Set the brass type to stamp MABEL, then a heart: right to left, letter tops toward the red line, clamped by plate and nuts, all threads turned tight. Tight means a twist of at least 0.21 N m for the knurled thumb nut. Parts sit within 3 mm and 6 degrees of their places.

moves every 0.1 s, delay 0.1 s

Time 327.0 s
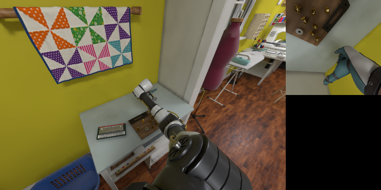C538 R520638435555548568434575500072t515488623i516606624m506544575r490540566l479539559e535602331 E450539

R501516490487513516500
R500513489487512515500
R499510489488511514500
R498507490489511512500
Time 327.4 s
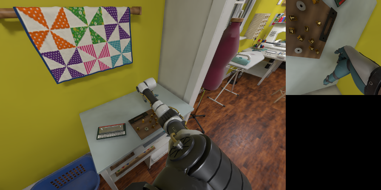C538 R520647430552572546419558501072t515488623i516606624m506544575r490540566l479539559e534598334 E450539

R497505490490510512500
R496504490491509511500
R497502491492508510500
R497501492493507508500
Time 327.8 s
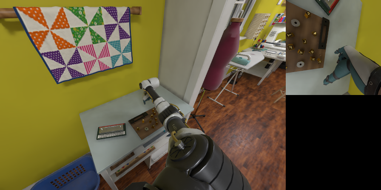C538 R519651427545585529411545505072t515488623i516606624m506544575r490540566l479539559e534595336 E450539

R497499493494506507500
R497499493494505506500
R497499494496504505500
R497499495497503504500
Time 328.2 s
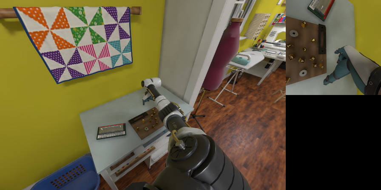C538 R517652423536592515407535510072t515488623i516606624m506544575r490540566l479539559e534592338 E450539

R498498496498502503500
hold
hold
hold
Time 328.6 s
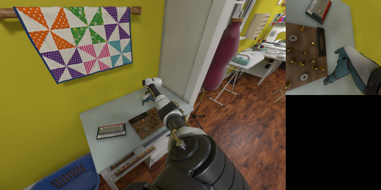C538 R516653423532594511406531512072t515488623i516606624m506544575r490540566l479539559e534592339 E450539

hold
R500497497
R500496495
hold
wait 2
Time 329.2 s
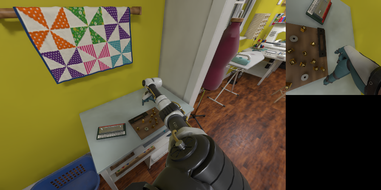C538 R516652422532594511406531512072t515488623i516606624m506544575r490540566l479539559e535592338 E450539

R501498497499507501500t500506502i500494502
R501499497498514502500t500512501i500489501
R502500496497521503500i500488501
R503500496497525504500t500511500i500489500
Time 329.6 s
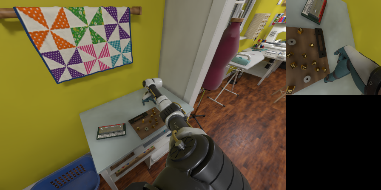C538 R516653421532595505407530524059t515496625i516596626m506544575r490540566l479539559e536593338 E450539

R504501496497528504500t500511500i500488500
R503502496498529505500t500512500i500488500
R502502496498529505500t500512500i500489500
R503502496498529505500t500511500i500488500
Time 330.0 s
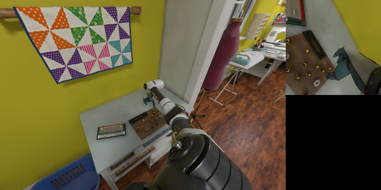C538 R517654420526596491419526553041t515508625i516584626m506544575r490540566l479539559e541595335 E450539

R504501496499530506500t500510500i500493500
R504502495500530506500t500508500i500495500
R504502494500530506500t500501499i500495499
R503502495501529506500t501512497i501483496m500500497r500501498l500501499
